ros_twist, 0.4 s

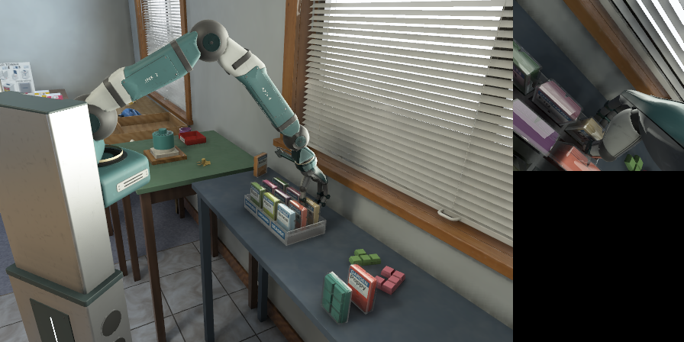R 437 -464 86, -25 5 -97, 76 -61 -22, 35, tips 15 22 124, 21 72 126, 3 72 126. Base. Camera -582 -727 643, 84 37 -39, 41 -91 2

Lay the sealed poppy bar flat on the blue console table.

twist: {linear: {x: -0.036, y: -0.029, z: 0.082}, angular: {x: 0.01, y: 0.05, z: 0.00}}
gripper: {position: 0.042}
thumb: {thumb_x: 0.000, thumb_y: -0.013, thumb_z: 0.000}
index: {index_x: 0.000, index_y: 0.010, index_z: 0.000}
middle: {middle_x: 0.000, middle_y: 0.010, middle_z: 0.000}
cmd_vel: {linear: {x: 0.000, y: 0.000}, angular: {z: 0.000}}
